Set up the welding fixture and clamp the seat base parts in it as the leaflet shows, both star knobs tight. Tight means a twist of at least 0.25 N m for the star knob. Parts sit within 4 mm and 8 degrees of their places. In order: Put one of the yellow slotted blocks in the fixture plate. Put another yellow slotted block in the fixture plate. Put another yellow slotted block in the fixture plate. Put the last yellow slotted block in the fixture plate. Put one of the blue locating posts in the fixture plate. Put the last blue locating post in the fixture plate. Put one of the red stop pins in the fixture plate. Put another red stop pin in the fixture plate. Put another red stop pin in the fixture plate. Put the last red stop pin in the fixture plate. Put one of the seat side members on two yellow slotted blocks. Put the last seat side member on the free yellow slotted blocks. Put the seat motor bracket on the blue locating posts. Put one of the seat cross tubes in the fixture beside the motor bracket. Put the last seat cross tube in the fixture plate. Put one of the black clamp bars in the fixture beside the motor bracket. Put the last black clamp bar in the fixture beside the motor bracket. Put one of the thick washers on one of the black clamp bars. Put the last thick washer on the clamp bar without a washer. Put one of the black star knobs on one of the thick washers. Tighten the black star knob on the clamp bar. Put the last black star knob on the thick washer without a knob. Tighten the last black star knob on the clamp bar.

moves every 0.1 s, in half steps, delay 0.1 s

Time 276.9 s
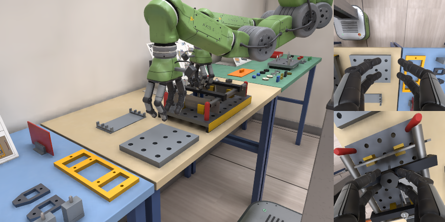C522 R530581516500600500447500585036t519474647i518526647m482526647r482474647e606521530 L493569414500600500435500424036t518526646i518474646m482474646r482526646e560529447

hold
Rt500505500i500494500m500495500r500506500
Rt500511500i500489500m500490500r500512500
Rt500512500i500487500m500488500r500513500
Rt500508500i500498500m500489500r500506500
Rt500499499i500501499m500495500r500503499
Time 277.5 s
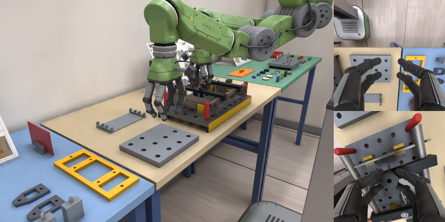C522 R529581516500600500447500585024t519481647i518520648m482519647r482483647e606521530 L493569414500600500435500424036t518526646i518474646m482474646r482526646e560529447

Rt500510495i500484493m500489495r500513494
Rt500520491i500469486m500476488r500526487
Rt500523490i500468485m500474486r500528486
Rt499521491i500471487m500476488r500525488
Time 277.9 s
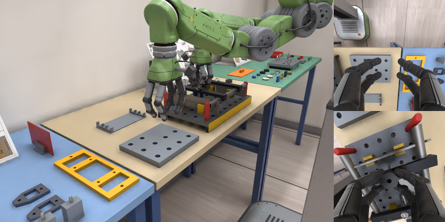C522 R529581516500600500447500585020t519482646i518518646m482515646r482486646e606522530 L493569414500600500435500424036t518526646i518474646m482474646r482526646e560529447

Rt499522490i500468485m500473486r500528486
Rt499524488i500465482m500470483r500530483
Rt499519492i500472488m500476489r500523489
R502496501500520500500i500473488m500478489r500522489
R502496501500562500500t499521491i500470486m500474487r500525487
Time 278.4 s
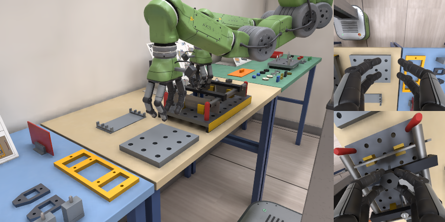C522 R530581516500600500447500585018t519484646i518518646m482515646r482487646e606522530 L493569414500600500435500424036t518526646i518474646m482474646r482526646e560529447

R502496501500592500500t499519492i500473488m500477489r500522489
R502496501500600500500t499520491i500471487m500476488r500524488
R502496501500602500500t499522490i500468485m500473486r500527486
R503496503500604500500t499525488i500465482m500470483r500530483
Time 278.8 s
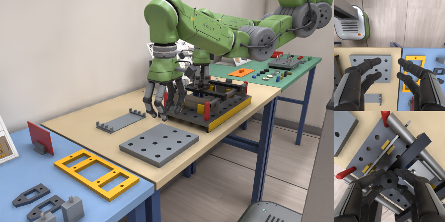C522 R530581516500600500503500600018t519483646i518518647m482515646r482487646e606524530 L493569414500600500435500424036t518526646i518474646m482474646r482526646e560529447

R503496503500602500500t499526487i500464481m500468482r500532482
R503496503500602500500
R503496503500604500500
R503496503501602498500
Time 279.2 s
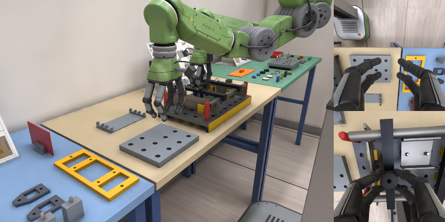C522 R530581516500600500573501569018t520483646i518517646m482514646r482487646e606527530 L493569414500600500435500424036t518526646i518474646m482474646r482526646e560529447

R503496503501602498500
R505496504500602500500
R504496506500604500500
R504496506500604500500
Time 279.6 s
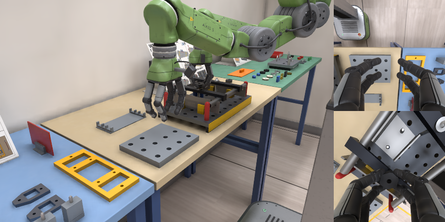C522 R529581516500600500600500498017t520483646i518517646m482514646r482487646e605530530 L493570414500600500435500424036t518526646i518474646m482474646r482526646e560529447

R506496505500604500500
R506496505500602500500
R506496505500602500500
R508496506500602500500
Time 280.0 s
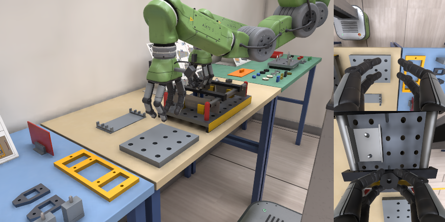C522 R529581516500600500570500428017t520484646i518517646m482514646r482487646e605533529 L493570414500600500435500424036t518526646i518474646m482474646r482526646e560529447

R509496504500602500500
R509496504500604500500
R509496504500604500500
R510496502498602499500
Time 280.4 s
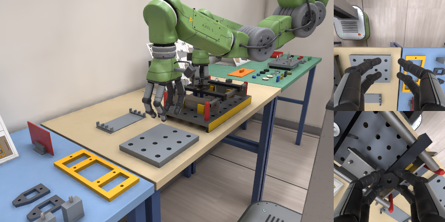C522 R529581516500600500499500400017t520484646i518517647m482514646r482487646e604535529 L493570414500600500435500424036t518526646i518474646m482474646r482526646e560529447

R508496501500602500500
R508498501500604500500i501464480m501468481r501531482
R509496500500602500500i501464481m501468481r501531483
R509496500500602500500t498525488i501464481m501468481r501531483
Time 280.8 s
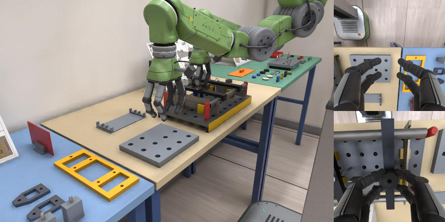C522 R529581517500600500429500430017t520484646i518517647m482515646r482488646e604537529 L493569414500600500435500424036t518526646i518474646m482474646r482526646e560529447

R507498499500602500500i501464481m501467481r501530483
R507498499500602500500i501464481m501467481r501530483
R507496499500602500500i501464481m501468481r501530483
R504496500500602500500i501464481m501467481r501530483
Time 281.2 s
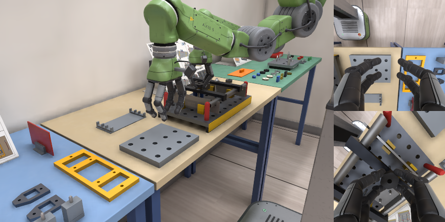C522 R529581517500600500400500501017t519484646i518518647m482515646r482488646e603539529 L493569414500600500435500424036t518526646i518474646m482474646r482526646e560529447

R504498500500582500500i501464481m501467481r501530483
R504496500500542500500i501464480m501468481r501530483
Rt498523489i502467483m501470483r502528485
Rt498524488i502466482m502469482r502529484
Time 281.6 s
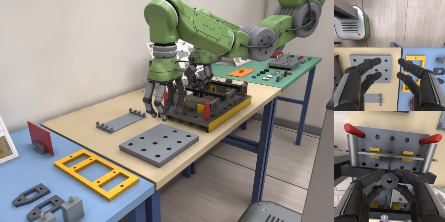C522 R529581516500600500416500554017t519484646i518517647m482515646r482488646e603540529 L493569414500600500435500424036t518526646i518474646m482474646r482526646e560529447

Rt498523489i502466483m502470483r502528485
Rt498518492i502473488m502477488r502521490
Ri502473488m502477488r502521490
Ri502473488m502477488r502521490
Ri502473488m502476488r502521490
Rt498521490i502470485m502473485r502525487
Rt498523489i502467483m502470483r502528485
Rt498518492i502473488m502476488r502521490
Rt499515494i502478491m502481491r502517492
R503494499t499506498i501491497m501492497r501507497
Rt500499500i500501500m500501500r500500501
Rr500499500
Rt500499500i500501500m500501500r500499500
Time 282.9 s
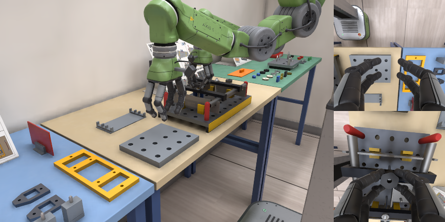C522 R529581516500600500416500554022t519482647i518520647m482517646r482485647e603540529 L493569414500600500435500424036t518526646i518474646m482474646r482526646e560529447

Rt500498499i500501499m500502499r500498499
Rt500495499i500504499m500505499r500494499
Rt499491499i500508499m500509500r500488499
Rt499494500m500509500r500487499
Ri500503500m500505501r500492500
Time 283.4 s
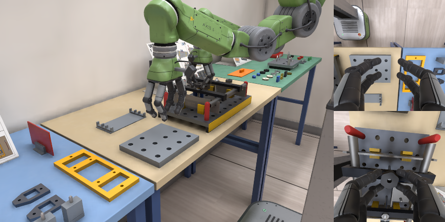C522 R529581516500600500416500554034t519475646i518525647m482523646r482478646e603539529 L493569414500600500435500424036t518526646i518474646m482474646r482526646e560529447

R504500500500496500500r500498500
R504500500500462500500r500501501
R504498502500422500500i500499500r500502501
R504498502500402500500
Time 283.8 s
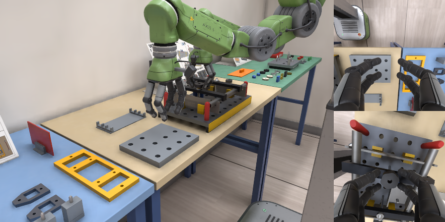C522 R529581516500600500407500536037t518474646i518527647m482527647r482473646e603539529 L493569414500600500435500424036t518526646i518474646m482474646r482526646e560529447

R504498502500398500500
R503498499500398500500
R503498499500398500500
R502498501500398500500
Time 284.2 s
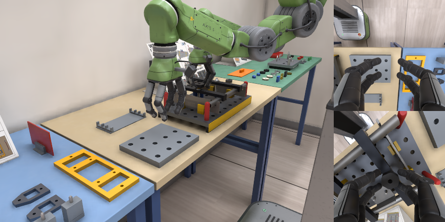C522 R529581516500600500408500461037t518474646i518526646m482526647r482474647e603538529 L493569414500600500435500424036t518526646i518474646m482474646r482526646e560529447

R504500502500398500500
R504498500500398500500
R503498499500398500500
R503498499500398500500
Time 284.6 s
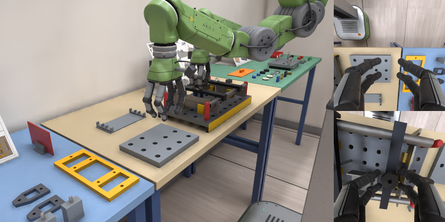C522 R529581516500600500462500407037t518474646i518526646m482526647r482474647e603537529 L493569414500600500435500424036t518526646i518474646m482474646r482526646e560529447

R504498502500398500500
R504498502500398500500
R504500500500398500500
R502498501500398500500
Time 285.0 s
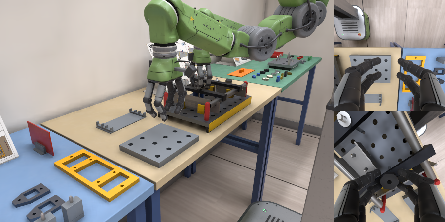C522 R530581516500600500529500404037t518474646i518526646m482526647r482474647e604535529 L493569414500600500435500424036t518526646i518474646m482474646r482526646e560529447

R503498499500398500500
R502498501499398502500
R504498502500398500500
R504498500500398500500
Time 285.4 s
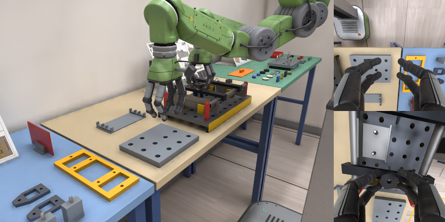C522 R529581516500600500592500461037t518474646i518526646m482526647r482474647e604533529 L493569414500600500435500424036t518526646i518474646m482474646r482526646e560529447

R503498499500398500500
R502498501500398500500
R504500500500398500500
R504500500500398500500
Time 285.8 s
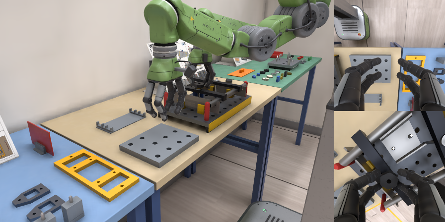C522 R529581516500600500593500537037t518474646i518526646m482526647r482474647e605530529 L493569414500600500435500424036t518526646i518474646m482474646r482526646e560529447

R502498501499398502500
R502498501499398502500
R504498502500398500500
R504498500500398500500
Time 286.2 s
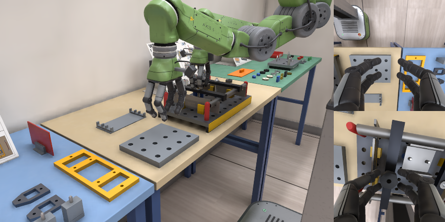C522 R529581516500600500540500592037t518474646i518526646m482526647r482474647e605527530 L493569414500600500435500424036t518526646i518474646m482474646r482526646e560529447

R504498500500398500500
R502498501500398500500
R502498501500402500500
R504498500500438500500
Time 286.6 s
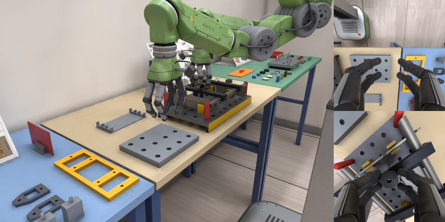C522 R529581516500600500473500596037t518474646i518526646m482526647r482474647e605524530 L493569414500600500435500424036t518526646i518474646m482474646r482526646e560529447

R504500500500476500500
R502498501
hold
hold
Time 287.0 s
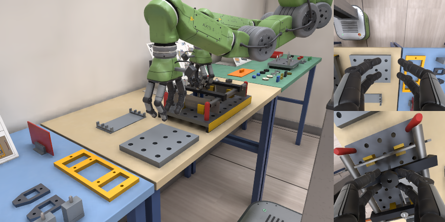C522 R529581516500600500446500584037t518474646i518526646m482526647r482474647e606523530 L493569414500600500435500424036t518526646i518474646m482474646r482526646e560529447

hold
hold
R502500501
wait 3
R504498500t500504500i500495500m500495500r500505500
Rt500510500i500490500m500489500r500511500
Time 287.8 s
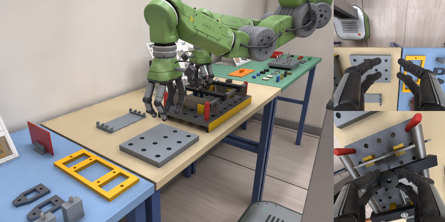C522 R529581516500600500447500585037t518474646i518526646m482526647r482474647e605523530 L493569414500600500435500424036t518526646i518474646m482474646r482526646e560529447

Rt500511500i500488500m500488500r500512500
Rt500511500i500489500m500489500r500511500
Rt500504498i500493497m500494497r500506497
Rt500510495i500483492m500485492r500515492
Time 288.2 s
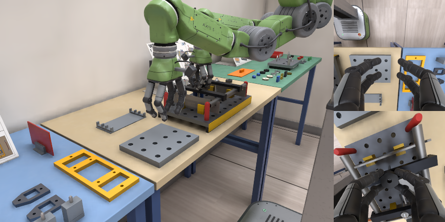C522 R529581516500600500447500585022t519481647i518519648m482517648r482483648e606523530 L493569414500600500435500424036t518526646i518474646m482474646r482526646e560529447

Rt500515492i500475487m500478488r500523487
Rt500518491i500473486m500477488r500525487
Rt499515493i500476489m500480491r500523489
Rt499513494i500478490m500483492r500521490
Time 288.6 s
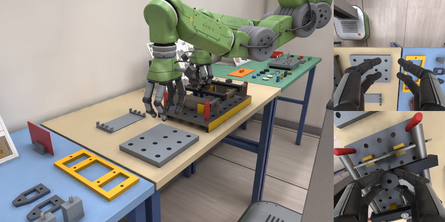C522 R529581516500600500447500585018t519483645i518517646m482514645r482484645e606523530 L493569414500600500435500424036t518526646i518474646m482474646r482526646e560529447

Rt499514494i500476489m500481491r500523489
Rt499517493i500473487m500478489r500526487
R504496502500520500500t499519491i500470484m500474487r500529484
R504496502500560500500t499520490i500469483m500473486r500530483
R504496502500592500500t499518492i500472486m500476488r500527486
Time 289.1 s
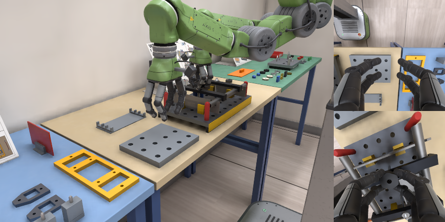C522 R529581516500600500452500588018t519483645i518517645m482514645r482485645e606524530 L493569414500600500435500424036t518526646i518474646m482474646r482526646e560529447

R502496501499602502500t499520490i500469483m500474486r500530483
R504496502499604502500
R504496502500604500500
R502496501501604498500r500530484
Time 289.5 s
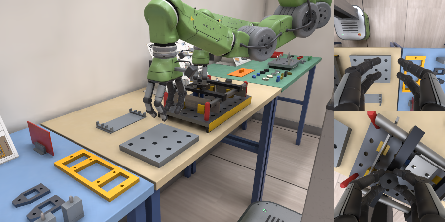C522 R529581516500600499523501597017t519483645i518517645m482514645r482485645e606527530 L493569414500600500435500424036t518526646i518474646m482474646r482526646e560529447

R504496502502602501500
R504496502502604501500
R503496503500604500500
R503496503500604500500
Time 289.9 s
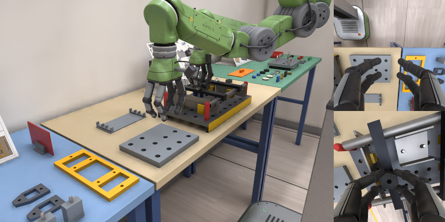C522 R529582516500600500585500552017t519484645i518517645m482514645r482485645e605530530 L493569414500600500435500424036t518526646i518474646m482474646r482526646e560529447

R505496504500602500500
R505496504500602500500
R505496504500604500500
R505496502502604501500
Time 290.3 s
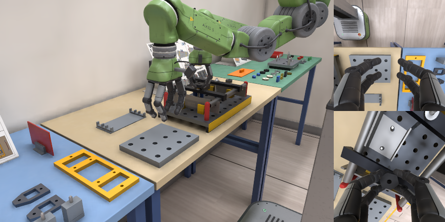C522 R529582516500600499597500477017t519484645i518516645m482514645r482485645e605532530 L493570414500600500435500424036t518526646i518474646m482474646r482526646e560529447

R505496502501604498500
R505496502500604500500
R507496503500604500500
R507496503500602500500
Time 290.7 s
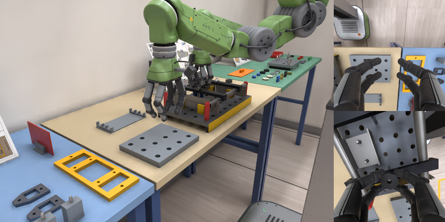C522 R529582516500600500551500414017t519484645i518517645m482514645r482485645e604535529 L493569414500600500435500424036t518526646i518474646m482474646r482526646e560529447

R507496503500604500500
R507496503500584500500
R506496501500542500500
hold
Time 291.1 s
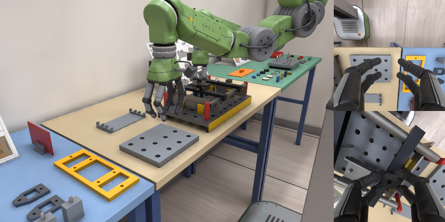C522 R529582516500600500481500402017t519484645i518517645m482514645r482485645e604537529 L493570414500600500435500424036t518526646i518474646m482474646r482526646e560529447

hold
hold
R506496501500544500500
R506496501498582499500
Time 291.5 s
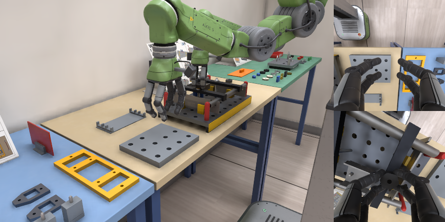C522 R529582516499600500477500403017t519484645i518517645m482514645r482485645e604537529 L493569414500600500435500424036t518526646i518474646m482474646r482526646e560529447

R506496501498560499500m501474487
hold
hold
hold
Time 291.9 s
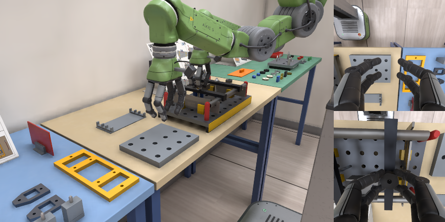C522 R529582516500600500440500420017t519484645i518517645m482514645r482485645e603538529 L493569414500600500435500424036t518526646i518474646m482474646r482526646e560529447

R506496501500544500500
R506496501500582500500
R506496501500558500500
R506496501500520500500
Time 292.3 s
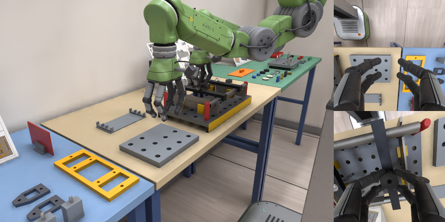C522 R529582516500600500419500442017t519484645i518517645m482514645r482485645e603538529 L493569414500600500435500424036t518526646i518474646m482474646r482526646e560529447

hold
hold
R506496501500542500500
R506496501500580500500
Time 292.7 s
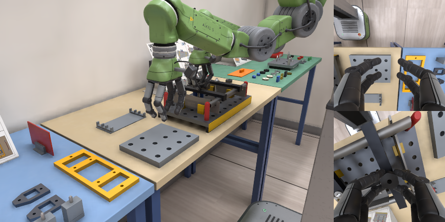C522 R529582516500600500414500450017t519484645i518517645m482514645r482485645e604539529 L493569414500600500435500424036t518526646i518474646m482474646r482526646e560529447

R504496500498560499500
hold
Rt499517493i501472486m501478490r501526487
Rt499514494i501476489m501483493r501522490
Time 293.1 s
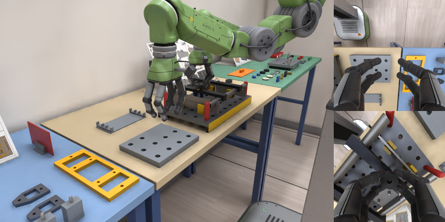C522 R529582516500600500401500487017t519484645i518517645m482514645r482485645e603539529 L493569414500600500435500424036t518526646i518474646m482474646r482526646e560529447

R504496500500506500500t499517492i501472485m501478489r501526486
R504496500500544500500t499516492i501473486m501479490r501525487
R504496500500578500500t499514493i501476488m501482492r501522489
R504496500500558500500t499516492i501473486m501479490r501525487
